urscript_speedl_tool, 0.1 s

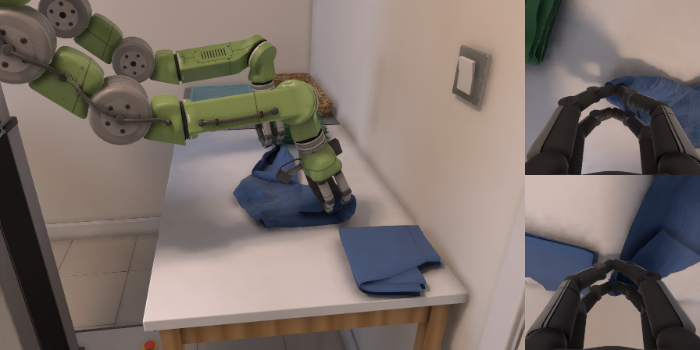R 147 481 821, 36 92 14, -37 1 93, 0, tips 19 -4 147, 18 5 147, -18 9 145, -18 -7 145. L 18 483 1156, 13 99 4, 36 -1 -93, 0, tips 19 8 144, 18 -6 142, -18 -5 142, -18 5 142. Base. Camera 1336, -1 45 89, 100 1 0

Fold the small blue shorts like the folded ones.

speedl(in_tool([-0.027, -0.004, 0.069, 0.00, -0.07, 0.00]), a=5) # right
rq_move(255) # right
set_thumb([0.000, 0.000, 0.000]) # right
set_index([0.000, 0.000, 0.000]) # right
set_middle([0.000, 0.000, 0.000]) # right
set_ring([0.000, 0.000, 0.000]) # right
speedl(in_tool([0.035, -0.008, 0.050, 0.00, 0.00, 0.00]), a=5) # left
rq_move(255) # left
set_thumb([0.000, 0.000, 0.000]) # left
set_index([0.000, 0.000, 0.000]) # left
set_middle([0.000, 0.000, 0.000]) # left
set_ring([0.000, 0.000, 0.000]) # left
set_base([0.000, 0.000, 0.00])
